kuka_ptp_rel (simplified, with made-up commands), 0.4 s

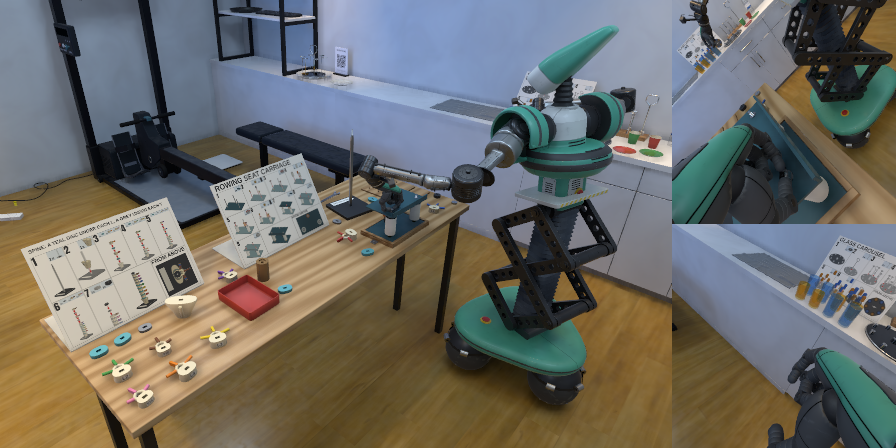R joints 116 78 -118 116 -134 63 -71, 546 -362 169, 27 22 -94, 64 -77 1, 34, tips 16 13 110, 15 80 110, 6 44 74, -10 40 66, -21 39 60. L joints -40 61 58 81 106 -106 -110, 237 583 122, 0 0 -100, -12 99 0, 1, tips 18 -36 106, 19 -59 107, 7 -43 70, -9 -40 62, -21 -40 56. Torso joints 212. Base. Camera -1009 1512 940, 76 -43 -49, -49 -87 1

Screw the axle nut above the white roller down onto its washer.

R: PTP_REL {A1 0.16, A2 0.14, A3 0.10, A4 0.25, A5 0.03, A6 0.23, A7 -0.05}
R: GRIP(34.0)
L: PTP_REL {A1 -1.05, A2 3.35, A3 -1.89, A4 -1.33, A5 0.29, A6 -2.47, A7 -8.31}
L: GRIP(3.3)
L: SET_thumb({thumb_x -1.2, thumb_y 16.2, thumb_z 7.9})
L: SET_index({index_x -2.3, index_y -13.9, index_z 7.3})
L: SET_middle({middle_x 0.0, middle_y -0.1, middle_z 1.8})
L: SET_ring({ring_x 0.1, ring_y 0.1, ring_z 1.7})
L: SET_little({little_x -0.5, little_y 0.8, little_z 1.6})
